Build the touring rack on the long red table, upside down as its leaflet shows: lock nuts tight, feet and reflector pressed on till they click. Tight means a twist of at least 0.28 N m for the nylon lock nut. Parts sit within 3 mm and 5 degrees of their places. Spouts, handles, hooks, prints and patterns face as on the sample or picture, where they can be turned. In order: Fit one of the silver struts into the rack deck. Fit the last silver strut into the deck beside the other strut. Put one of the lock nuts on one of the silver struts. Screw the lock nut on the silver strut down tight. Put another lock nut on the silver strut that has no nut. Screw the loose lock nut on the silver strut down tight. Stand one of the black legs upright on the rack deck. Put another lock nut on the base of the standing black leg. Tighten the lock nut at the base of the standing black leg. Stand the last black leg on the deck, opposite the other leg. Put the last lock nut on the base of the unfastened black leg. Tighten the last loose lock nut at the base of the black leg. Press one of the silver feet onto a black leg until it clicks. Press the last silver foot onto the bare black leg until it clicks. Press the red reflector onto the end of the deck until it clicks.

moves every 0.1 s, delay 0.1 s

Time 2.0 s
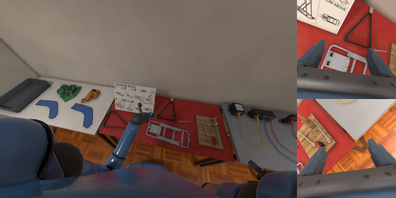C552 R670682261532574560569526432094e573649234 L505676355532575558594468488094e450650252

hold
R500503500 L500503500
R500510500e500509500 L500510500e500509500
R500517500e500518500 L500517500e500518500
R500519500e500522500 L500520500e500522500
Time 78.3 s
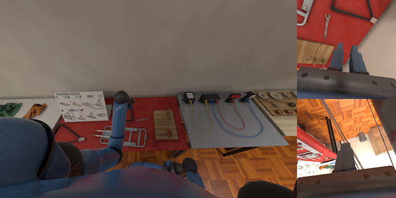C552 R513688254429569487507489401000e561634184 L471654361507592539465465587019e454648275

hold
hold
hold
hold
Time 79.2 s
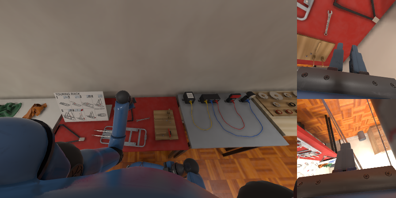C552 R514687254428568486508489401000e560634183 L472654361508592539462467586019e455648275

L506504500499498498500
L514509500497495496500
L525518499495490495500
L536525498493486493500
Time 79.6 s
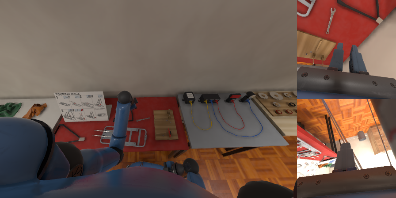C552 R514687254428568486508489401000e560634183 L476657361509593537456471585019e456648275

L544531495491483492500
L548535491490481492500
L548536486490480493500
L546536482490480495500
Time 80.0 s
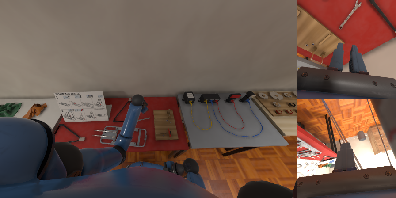C552 R514687254428568486508489401000e560634183 L496672357511596526433488573019e459648275

L544536478490480496500
L542536474490480497500
L539536471491479498500
L537536468491479499500
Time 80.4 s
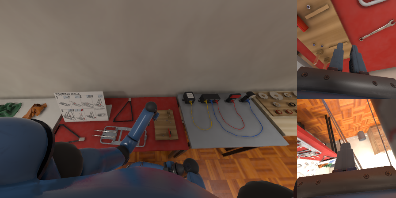C552 R514687254428568486508489401000e560634183 L515688347509599515413500550019e464647275

L535536465492479500500
L532535463492479502500
L526533463493481503500
L520529465495483503500
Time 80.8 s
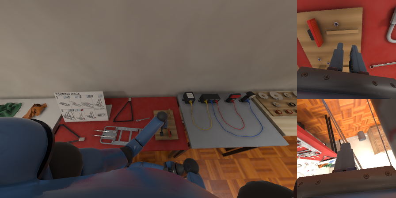C552 R514687254428568486508489401000e560634183 L529703332503600505402502520019e469647273

L513521474497487502500
L507512484498492501500
L503505493
hold
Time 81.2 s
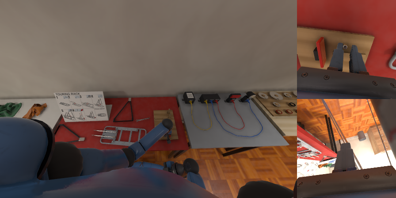C552 R514687254428568486508489401000e560634183 L534712322500600501400500503019e472646272

hold
hold
hold
L500499500
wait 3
L500502500500497500500
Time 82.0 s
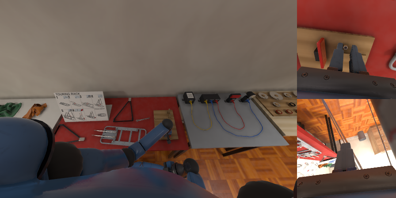C552 R514687254428568486508489401000e560634183 L534711322500600501400500503019e472646272

L501505500500495500500
L501510500500494500500
L501513500499494500500
L500512500499496500500
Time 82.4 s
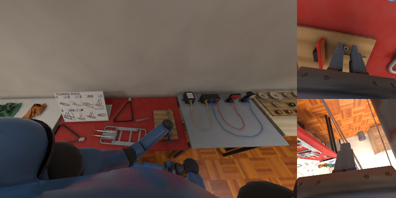C552 R514687254428568486508489401000e560634183 L534714322500600500400500497019e473646272

L500508500500498499482
L500504500
hold
L500500499
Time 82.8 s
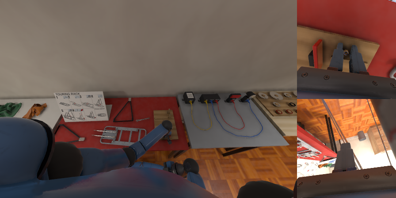C552 R514687254428568486508489401000e560634183 L535718322501600500400501493019e473646272

hold
L500500500
hold
hold
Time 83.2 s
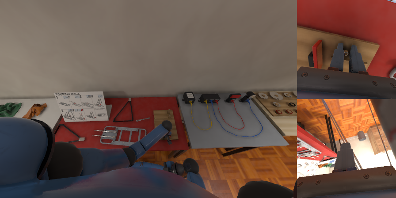C552 R514687254428568486508489401000e560634183 L535718322501600500400501493011e473646272

hold
hold
L500493500
R499500501 L498485501500498500500
R498503506 L488483504500490500500
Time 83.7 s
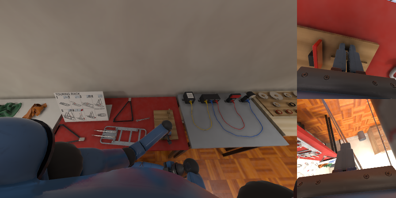C552 R513687254428568486508489401000e560634183 L534716322501600500400501493010e472646272

R497507513501501499500 L475484508500481500500
R493512525501502498500 L463486510500473500500
R488517536501503497500 L455489510500468500500
R483520544502503498500 L452491507499465500500
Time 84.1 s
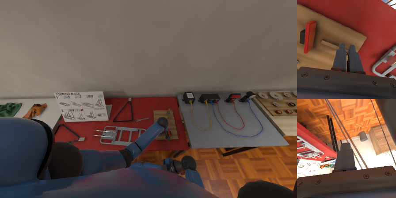C552 R512690260429569488506489401000e562637189 L525710325501600500405501468010e466648270

R479520549502504498500 L452491505499464501500
R476518550503504499500 L453491503500465501500
R473517550503504499500 L454491501500465501500
R471516550503504499500 L454493501500465501500
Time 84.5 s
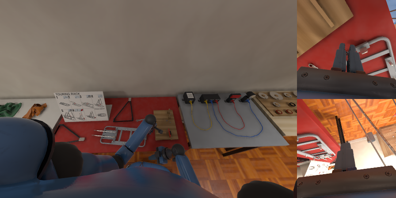C552 R502700283430572494500493400000e564647213 L501705327501600500441501420010e455650260

R471514549503504500500 L455495502500465501500
R471513549503504500500 L455497503500465501500
R471513549503504500500 L456499503500465501500
R474511546503503500500 L456500502500464500500
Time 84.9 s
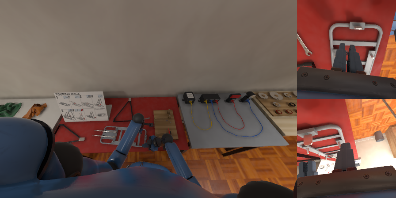C552 R490706302430572500496496400000e560650229 L484703328501600500484500401010e451651255

R478509540503503500500 L455502502500464500500
R485506528 L455504501500465501500
R491503517501502499500 L455504499500465501500
R496501508 L455505498500465501500
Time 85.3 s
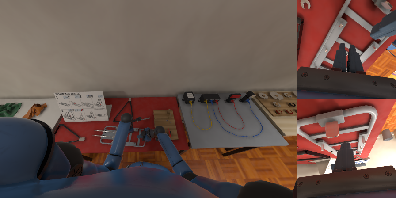C552 R480710319430572505492499400000e553650245 L464704329501600500537500407010e450650250

L455507496500465501500
L455509494500465501500
L455510493500465501500
L459509492500468501500
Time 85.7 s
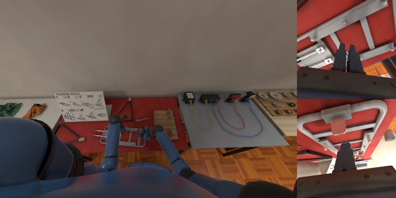C552 R479710322431572506491500400000e552650247 L442707327501600500584500445010e452650248

L464509491500472501500
L474507492500479501500
L484504494500487501500
L493502497500494500500
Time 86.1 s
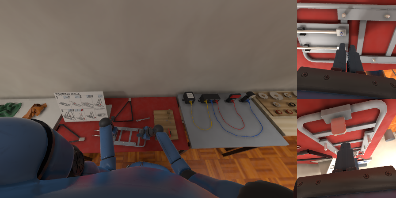C552 R479710322431572506491500400000e552650247 L428711323500600500598500480010e453650247

L498500499
hold
hold
R500504500 L500504500500501501500
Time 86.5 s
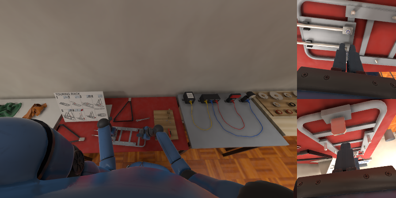C552 R479710322431572506491500400000e552650247 L427711323500600500599500483010e453650247

R500508499 L500508500
R500512499 L501509500499501500500
R500515500 L500507500
R500512501501499501500 L500505500
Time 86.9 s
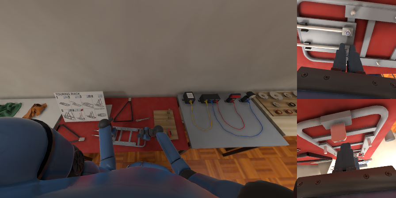C552 R479714321431572506491500400000e551650248 L427714323500600499598500482010e453650248

R500508500
R500506500500500500500
R500506500
hold
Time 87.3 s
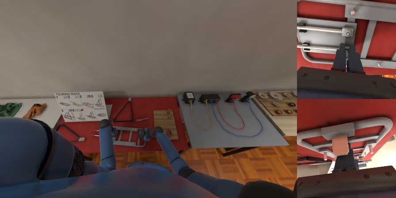C552 R479717322430571506491500400000e551649249 L427715323499600500598500482010e453650248

hold
L501500500500516500500
L502500500500534500500
L503500499500547500500
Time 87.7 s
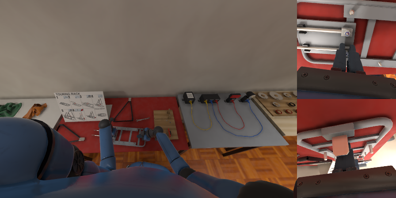C552 R479717322430571506491500400000e551649249 L427715323499600500594501466010e453650248

L503500498500554500500
L503500497500556500500
L502500497500557500500
L501500497499557500500
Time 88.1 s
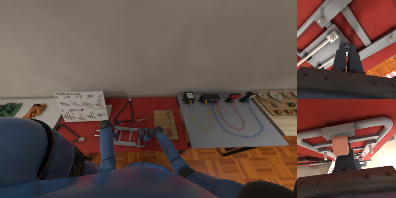C552 R479717322430571506491500400000e551649249 L428715322499600501551501414010e454650246

L501500496499557500500
L500500496500557500500
L499500496500557500500
L498500497499558500500
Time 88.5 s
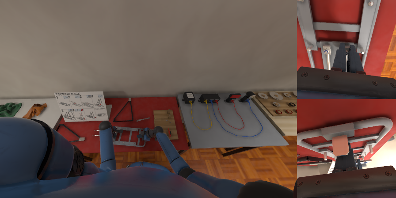C552 R479717322430571506491500400000e551649249 L429715321500600501458501409010e454650245

L498500497499557500500
L497500498499557500500
L497500498499557501500
L496500499500557501500
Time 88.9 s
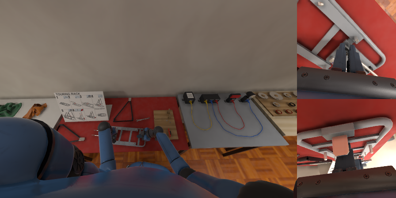C552 R479717322430571506492500400000e551649249 L427715320501600501404501473010e455650245

L496500500500557500500
L496500501499558500500
L497500502499558501500
L497500503500557501500
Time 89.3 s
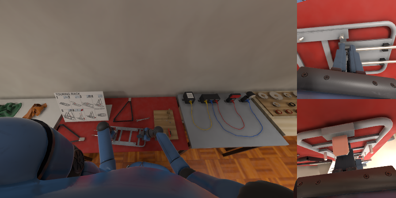C552 R479717322430571506492500400000e551649249 L426715320501600500411501546010e454650246

L498501503500557500500
L498501504500557500500
L499501504500557500500
L500501504500557500500
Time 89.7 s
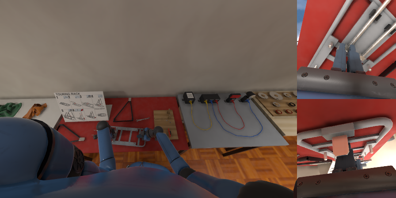C551 R479717322430571506492500400000e551649250 L425715321501600500476500597010e454650247

L500501504500556500500
L501501503500546500500
L501500502500533500500
L500500501500518500500
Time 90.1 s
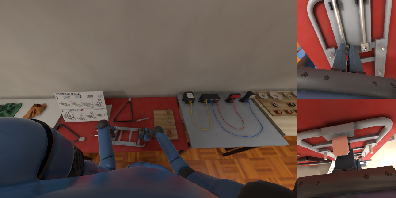C552 R479717322430571506492500400000e551649250 L425715322500600500552500585010e453650249

hold
hold
L500500500500500500510
L500500500500500500505
hold
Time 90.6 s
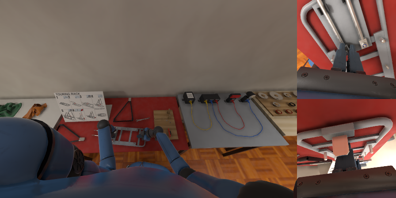C552 R479717322430571506492500400000e551649249 L425715323500600500565500576010e453650248

hold
hold
hold
L500501501500497500500
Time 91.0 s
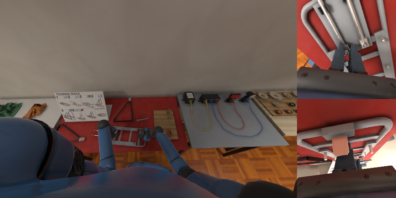C551 R479717322430571506491500400000e551649250 L425715322500600500565500576015e453650248

L503501499500483500500
L506501497500467500500
L504500498500454500500
L501500500499447500500
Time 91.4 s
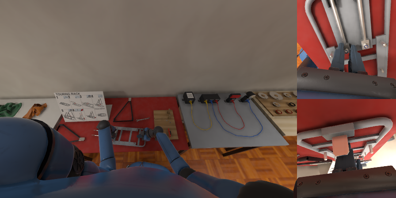C551 R479717322430571506491500400000e551649250 L427715321500600500536500593015e454650247

L500500501499444500500
L500501501500443500500
L500501501500443500500
L500500501500443500500
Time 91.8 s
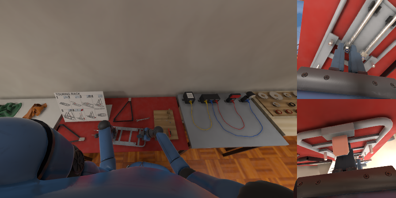C552 R479717322430571506491500400000e551649250 L427715321500600500453500588015e454650247

L500500501500444500500
L500500501500444500500
L499500502500443500500
L499501501500443500500
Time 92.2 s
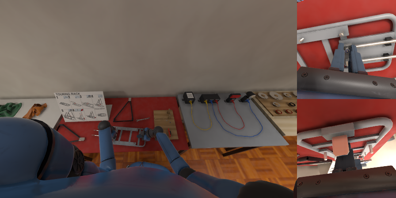C551 R479717322430571506491500400000e551649250 L427715321500600500406500533015e454650247

L500501501500443499500
L500500501500443499500
L500500501500443500500
L500500501500444500500
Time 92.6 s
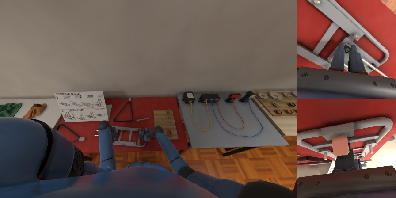C551 R479717322430571506491500400000e551649250 L427715321500600501413501450015e454650247

L500500501500444500500
L499500501500443500500
L499501501500443500500
L500501501500443500500
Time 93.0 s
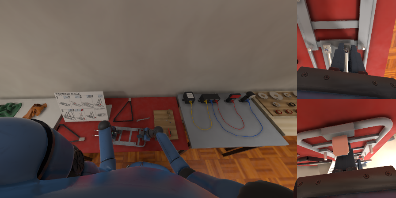C551 R479717322430571506491500400000e551649250 L427715321500600501481501402015e454650246

L500500501500443500500
L500500501500443500500
L500500501500443500500
L500501501500445499500
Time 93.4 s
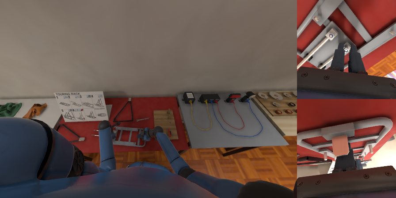C551 R479717322430571506491500400000e551649250 L427715321499600500570501429015e454650247

L500501501500455500500
L500500501500468500500
L500500501500483500500
hold
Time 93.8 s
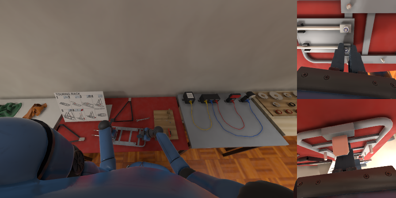C551 R479717322430571506491500400000e551649250 L427715322500600500598500480015e454650247

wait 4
L499501501
hold
hold
hold
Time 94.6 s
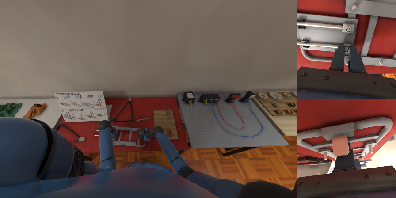C551 R479717322430571506491500400000e551649250 L427715321499600500598501482015e454650247

L500501501500500500485
hold
hold
L500500501
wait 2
L500500501500509500500
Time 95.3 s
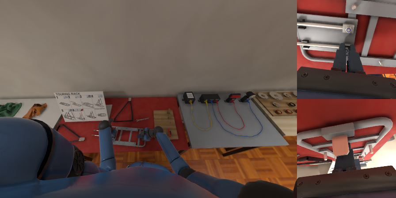C551 R479717322430571506491500400000e551649250 L427715321499600500598501482010e454650247

L500500501500524499500
L500500501500539499500
L500500501499550500500
L500500501499555500500
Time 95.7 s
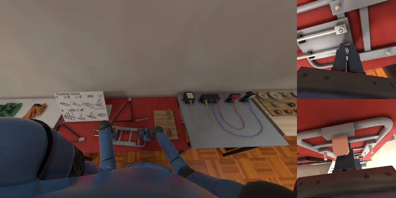C551 R479717322430571506491500400000e551649250 L427715321500600500575500434010e454650247

L500500501500557500500
L500500501500557500500
L500500501500557500500
L500500501500557500500
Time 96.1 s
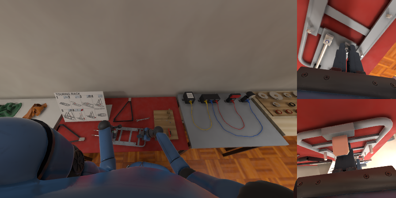C551 R479717322430571506491500400000e551649250 L427715321500600500511500401010e454650247

L500500501500557500500
L500500501500557500500
L500500501500557500500
L500500501500557500500
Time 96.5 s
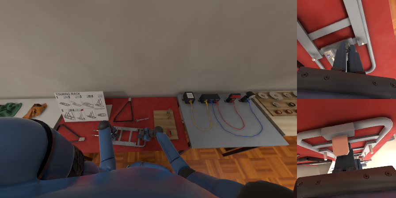C551 R479717322430571506491500400000e551649250 L427715321500600500432500427010e454650247

L500500501500557500500
L500500501500557500500
L500500501500558500500
L500499501500558501500
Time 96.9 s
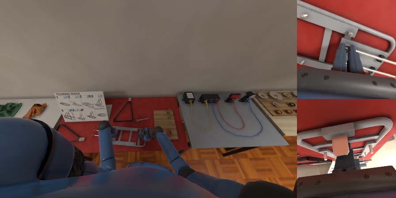C551 R479717322430571506491500400000e551649250 L427715321500600500401500515010e454650247

L500499501500557501500
L500500501500557500500
L500500501500557500500
L500500501500557500500
